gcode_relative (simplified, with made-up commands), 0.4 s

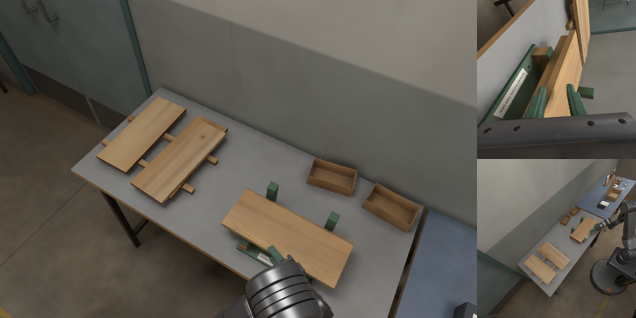R 517 -83 119, 49 75 -43, 25 36 90, 32. Base. Camera 124 -196 1148, 51 31 -80, 52 -86 0

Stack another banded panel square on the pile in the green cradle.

G91 G1 X14.1 Y-0.2 Z-0.1 A0.0 B0.0 C0.0 S31.9
